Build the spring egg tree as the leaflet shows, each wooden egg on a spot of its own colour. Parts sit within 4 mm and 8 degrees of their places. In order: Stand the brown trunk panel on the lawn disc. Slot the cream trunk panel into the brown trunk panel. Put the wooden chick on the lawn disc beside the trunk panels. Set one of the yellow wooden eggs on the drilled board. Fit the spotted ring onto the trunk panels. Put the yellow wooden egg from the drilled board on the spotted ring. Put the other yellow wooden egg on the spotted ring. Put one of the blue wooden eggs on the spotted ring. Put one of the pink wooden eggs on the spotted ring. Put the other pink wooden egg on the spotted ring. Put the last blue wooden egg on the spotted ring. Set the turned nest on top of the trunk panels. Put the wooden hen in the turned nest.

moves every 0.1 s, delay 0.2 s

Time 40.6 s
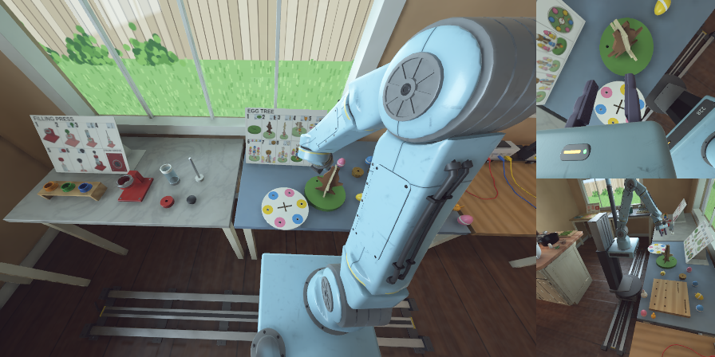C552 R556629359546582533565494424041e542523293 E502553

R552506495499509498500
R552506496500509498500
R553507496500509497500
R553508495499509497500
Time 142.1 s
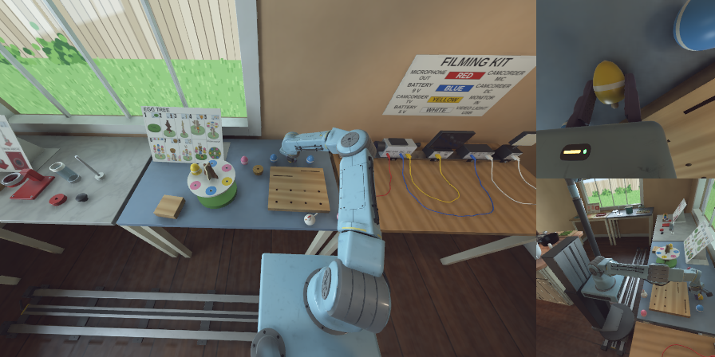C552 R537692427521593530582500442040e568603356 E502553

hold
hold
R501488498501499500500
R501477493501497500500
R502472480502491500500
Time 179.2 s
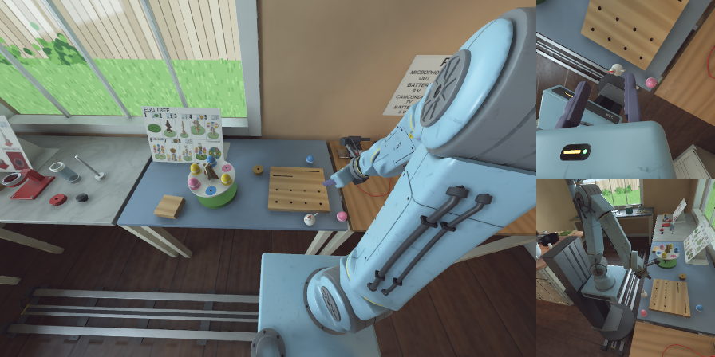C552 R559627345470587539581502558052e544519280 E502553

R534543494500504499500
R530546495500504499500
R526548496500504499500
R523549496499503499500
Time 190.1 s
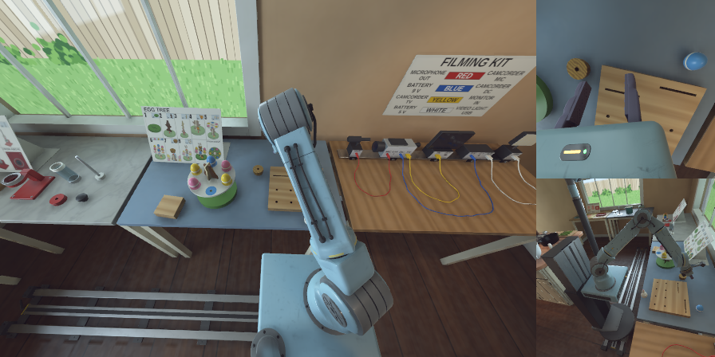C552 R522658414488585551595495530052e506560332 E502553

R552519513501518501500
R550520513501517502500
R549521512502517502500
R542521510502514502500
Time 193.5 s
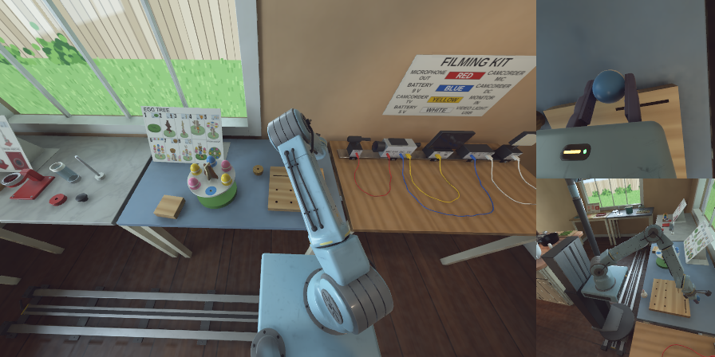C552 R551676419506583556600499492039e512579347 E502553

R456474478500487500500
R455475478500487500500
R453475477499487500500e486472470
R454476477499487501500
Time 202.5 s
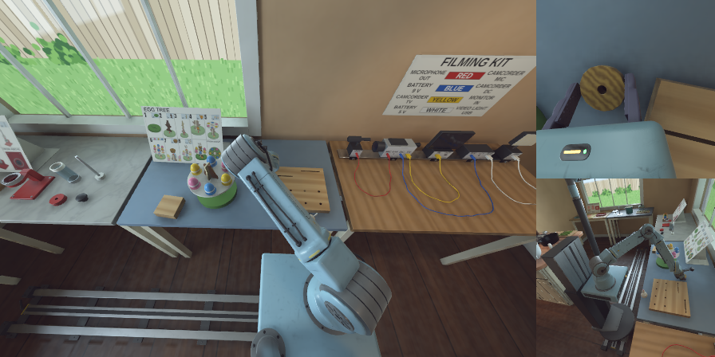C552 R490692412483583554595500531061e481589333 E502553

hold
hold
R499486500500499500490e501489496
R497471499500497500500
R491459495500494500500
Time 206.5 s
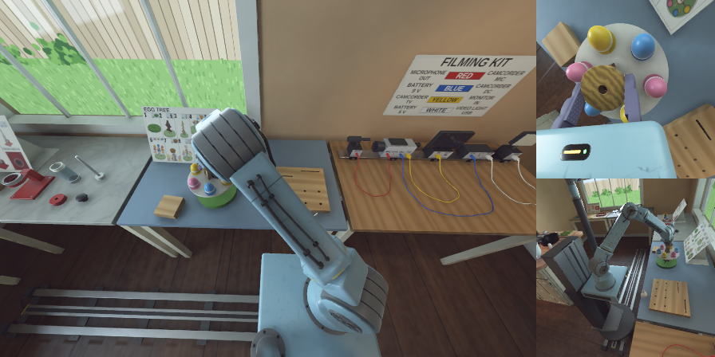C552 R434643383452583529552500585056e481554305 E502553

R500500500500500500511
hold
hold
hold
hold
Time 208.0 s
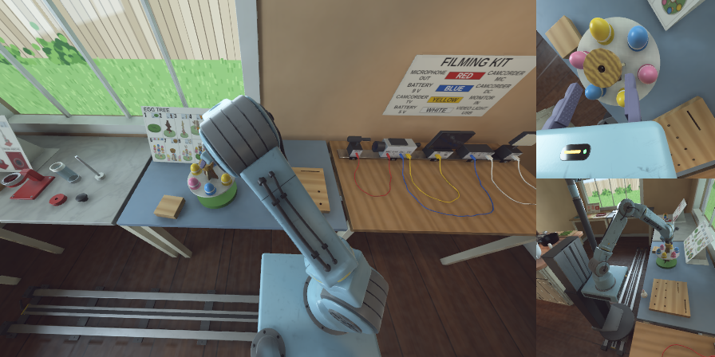C552 R443635380452583528549499587062e487548303 E502553

R550513481499494498500
R548513481499494498500
R548514481499493499500
R549515481499493499500
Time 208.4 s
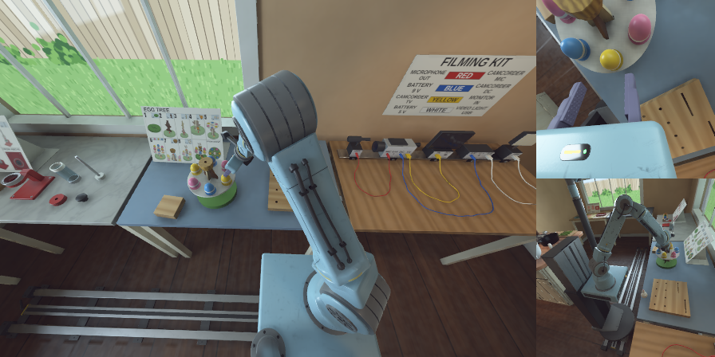C552 R464640372451584523541499591060e499540304 E502553

R549516481499493499500
R549517480499494499500
R548517481499494498500
R548517482499494498500e517503514
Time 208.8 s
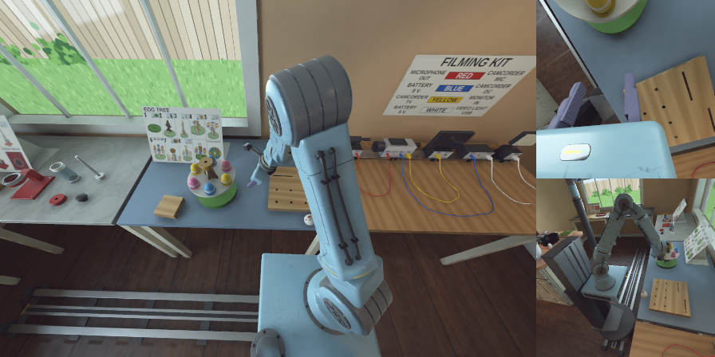C552 R486647364451585517531499595060e510536308 E502553

R548518481499493499500e518505517
R547519481499493499500
R547519482499494499500
R546520482499494499500
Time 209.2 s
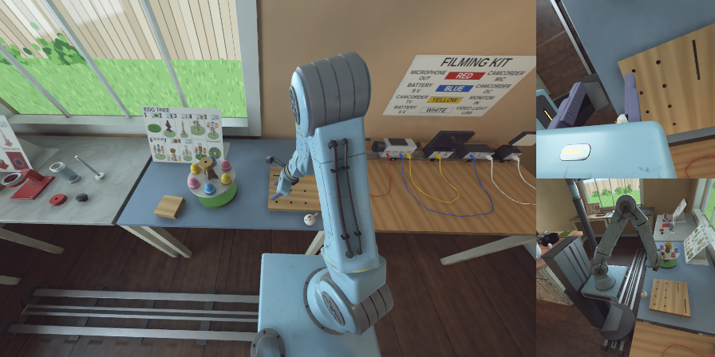C552 R507655355451586511521499598060e519537314 E502553

R547521481499493498500
R547522482500493498500
R544522483500494499500
R538523485499495499500
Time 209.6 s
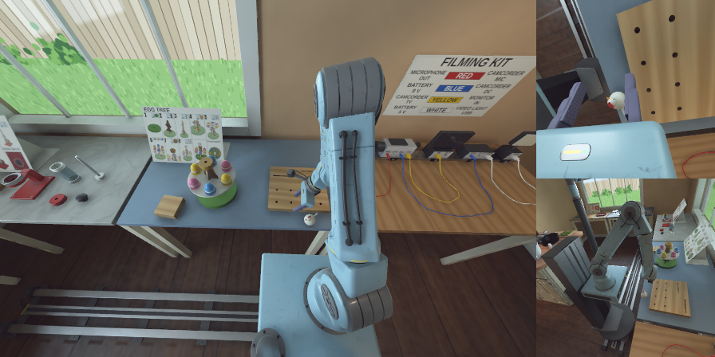C552 R528664347452587506511499599060e530542324 E502553

R528520489499496499500
R515512494
R504504498500499499500
hold
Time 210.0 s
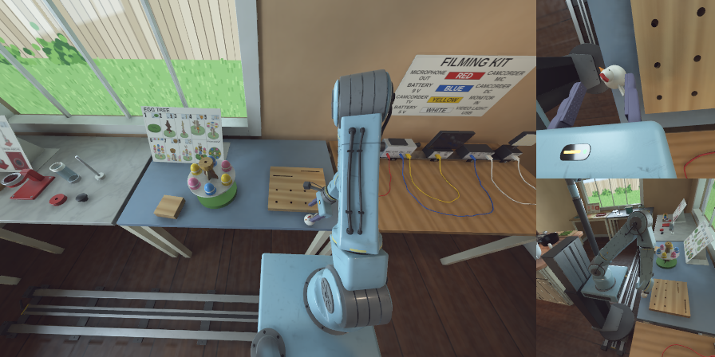C552 R543673341452588502504500600060e542550333 E502553

hold
hold
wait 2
R501515501500501500500
R500529501
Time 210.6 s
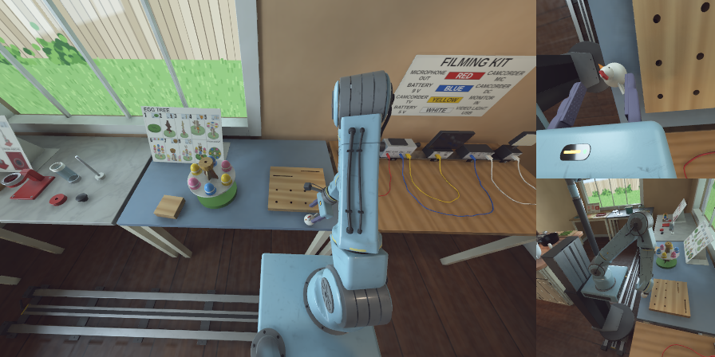C552 R543673341453588502503500600060e543550334 E502553

R500531500500501500500
R500526499500501500500
R500521498
R500516498
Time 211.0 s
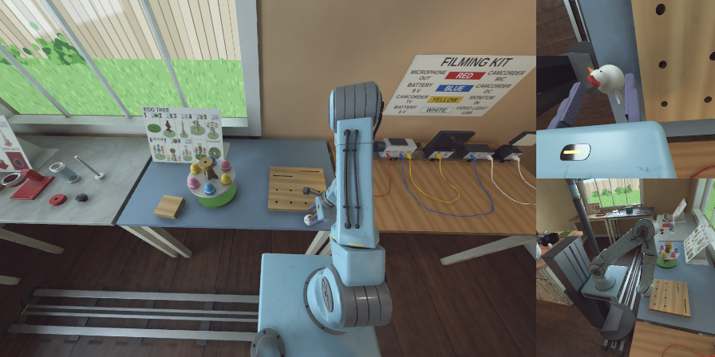C552 R543683341453588502504500600060e544559341 E502553

R500509498
hold
hold
R500499500500500500482
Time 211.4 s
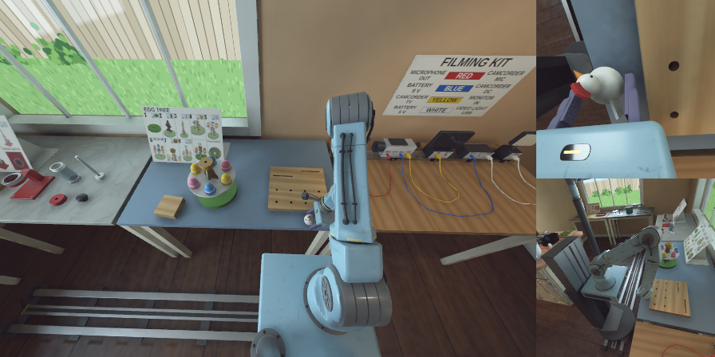C552 R543690340453588502505500600060e546567346 E502553

hold
hold
hold
hold
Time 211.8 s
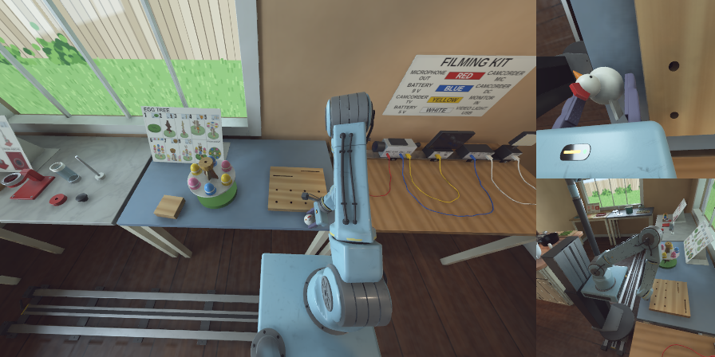C552 R543690340453588502505500600049e546566346 E502553

hold
R497487501500501500490
R493473502500503500500
R482466505500506500500
R471464510499508500500
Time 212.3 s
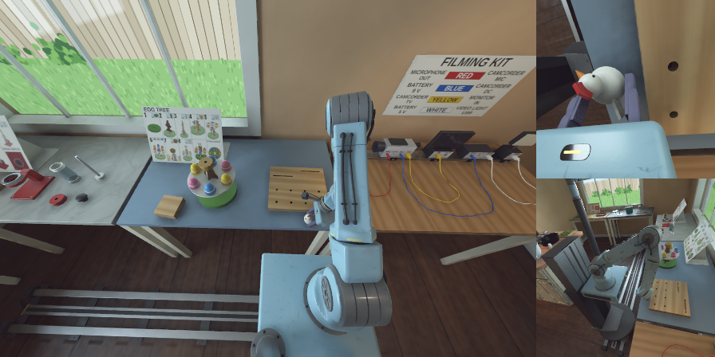C552 R542688340453588503506500600048e545564344 E502553

R463464512499510500500
R461467512500510500500
R459468514500510500500
R457469515500511500500
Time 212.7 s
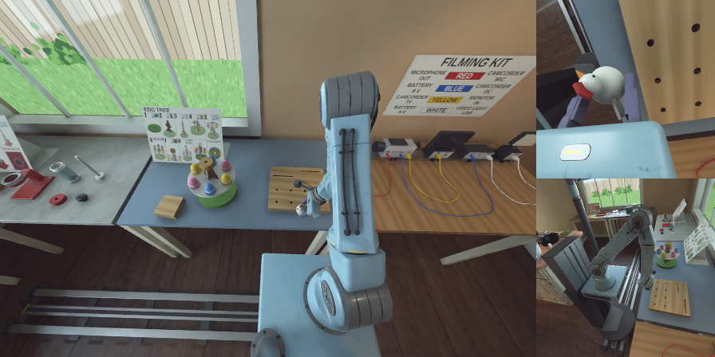C552 R531672344454588507517501598048e534548332 E502553

R456471514501511500500
R456473514501511500500
R457475514500510500500
R456476515500510500500
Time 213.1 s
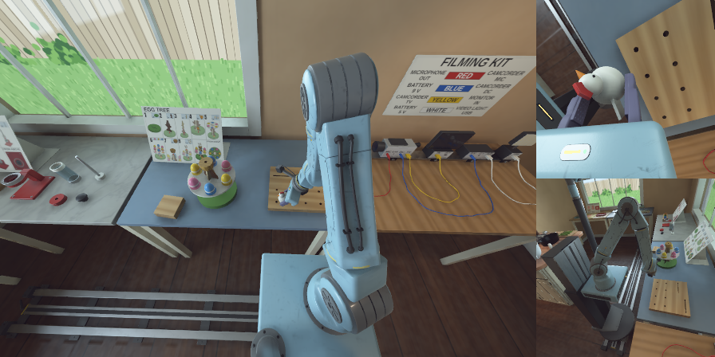C552 R512658350456588515533500594048e522537316 E502553

R455476515501511500500
R454476515501511500500e480495477
R455478516500510500500e479499480
R454478516500511500500e477501482
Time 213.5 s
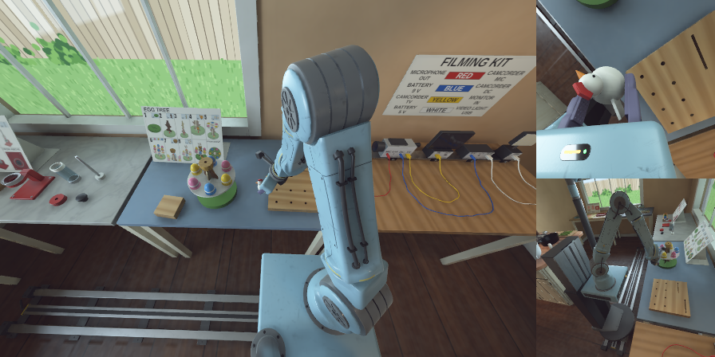C552 R492647357459588523548500588048e515532303 E502553

R453479516500511500500e473504482
R453480516501511500500
R453481517500511500500
R452481517500511500500
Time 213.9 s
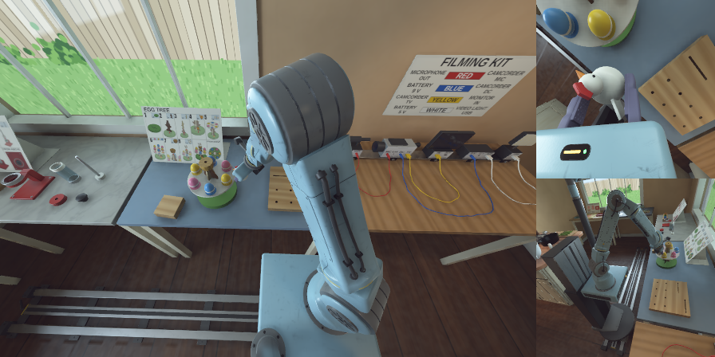C552 R472637364463588529561500579048e504533295 E502553

R453484517500511500500
R454487517501510500500
R464496516501508500500
R476505513500505501500
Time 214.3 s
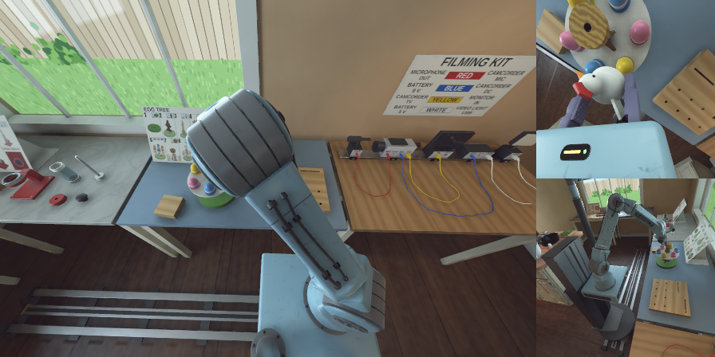C552 R451629371468589534573500568048e487540288 E502553

R489505508500502501500
hold
R500500499
hold
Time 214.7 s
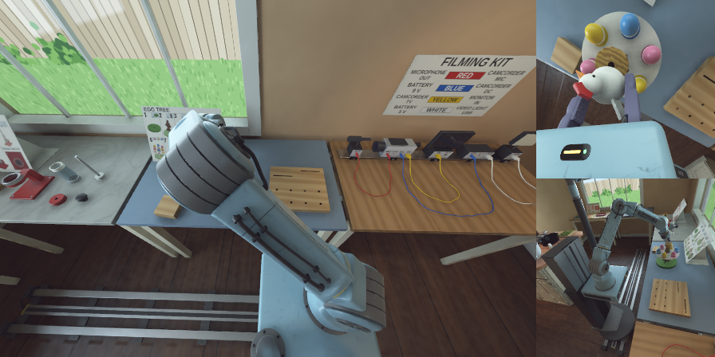C552 R440629377471588537579500562048e477548288 E502553

hold
hold
hold
R497502505
R493504509
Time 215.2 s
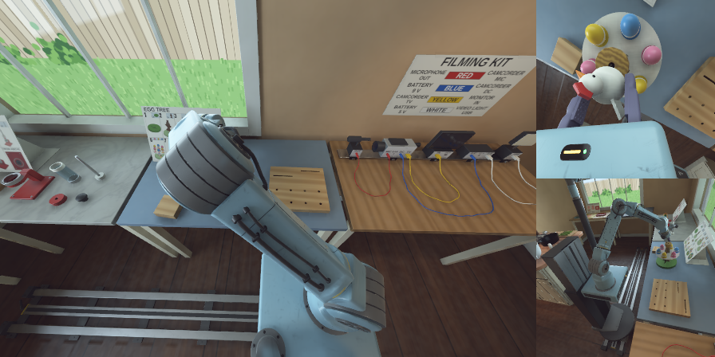C552 R440629377471588537579500562048e477548288 E502553

R492505509
R494503508
R497503505
R498503502
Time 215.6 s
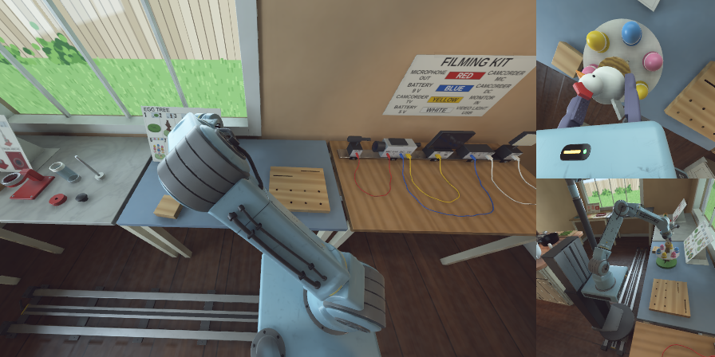C552 R437631380471588537579500562048e475551290 E502553

R499503499
R500504499
R501505500
R500506500
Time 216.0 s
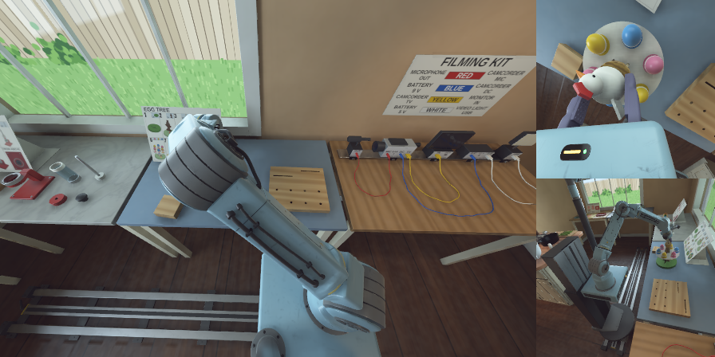C552 R436633381471588537579500562048e474553292 E502553

R500506500
R500506500
hold
R500501500
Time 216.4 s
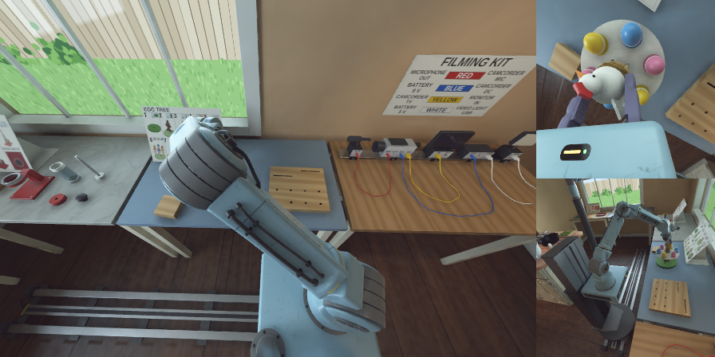C552 R436635381471588537578500562048e474553292 E502553

hold
hold
R500501500500500500512
hold
hold
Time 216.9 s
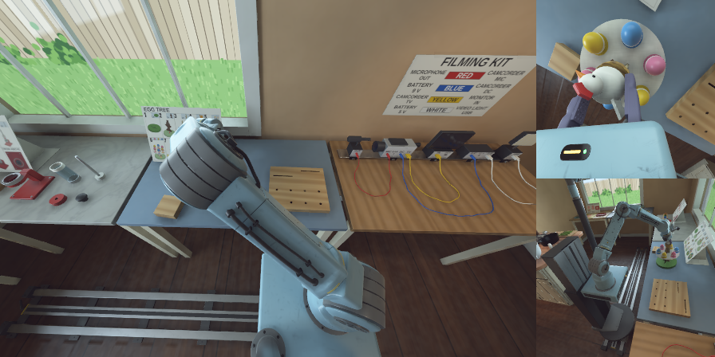C552 R436636381471588537578500562048e474553293 E502553

hold
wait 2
R501499501
R502498502
R502489502
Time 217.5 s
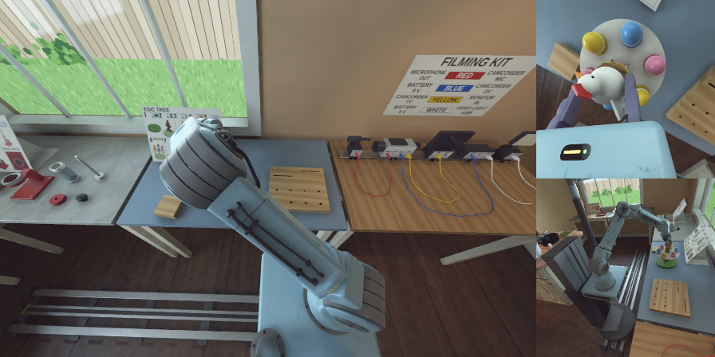C552 R436636381471588537578500562060e474554293 E502553

R501479501
R500474499
R500474499500500500512
R501472498
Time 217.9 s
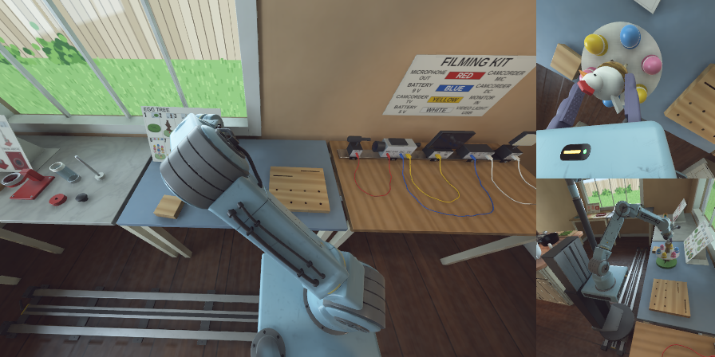C552 R437631381471588537579500562060e475552292 E502553

R503470496
R506464493
R507462491
R506468492
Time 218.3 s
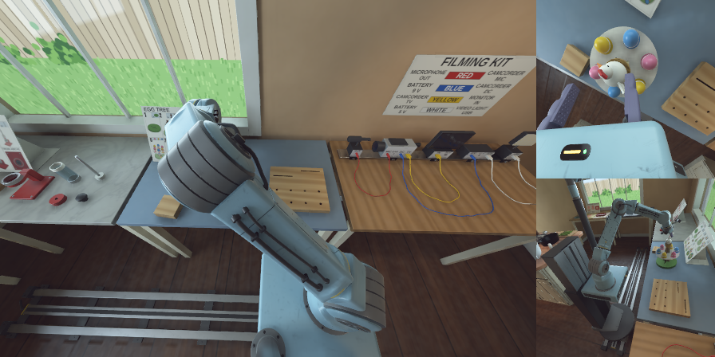C552 R438618380471588537578500562072e478547288 E502553

R504477494
R503488498
R501496499
hold
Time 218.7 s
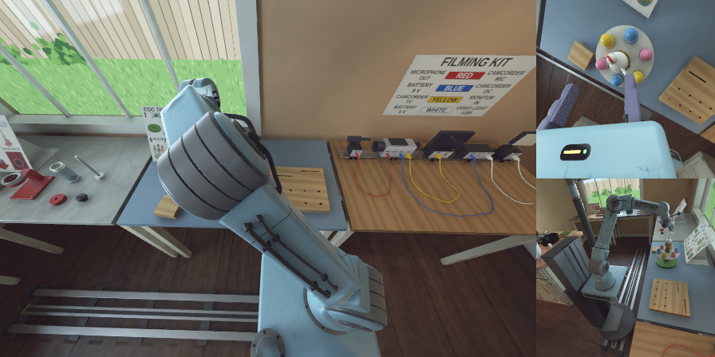C552 R440605377471588537578500562072e483541283 E502553

hold
R500500500
hold
hold
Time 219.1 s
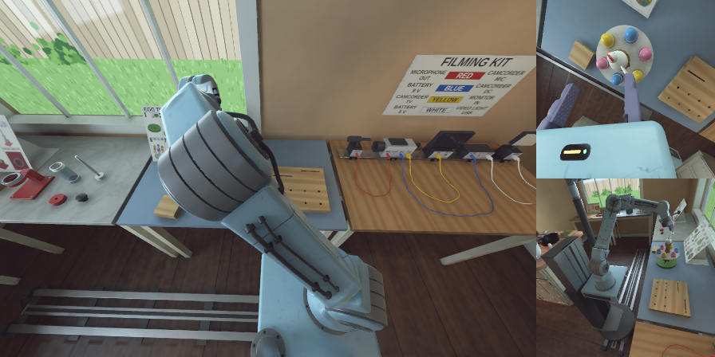C552 R441603376471588537579500562072e483541283 E502553

hold
hold
hold
hold
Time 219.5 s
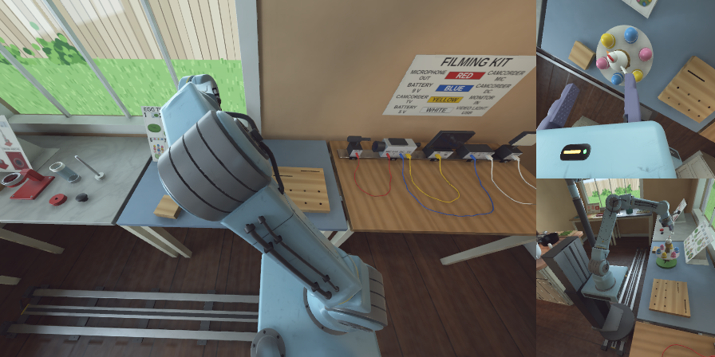C552 R441603377471588537578500562072e483541283 E502553

hold
hold
hold
hold
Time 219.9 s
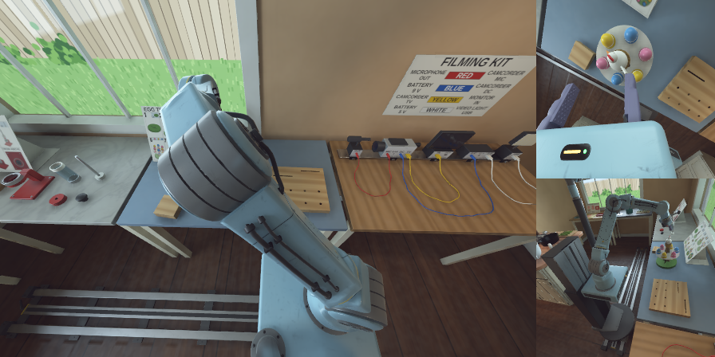C552 R441603377471588537578500562072e483541283 E502553

done
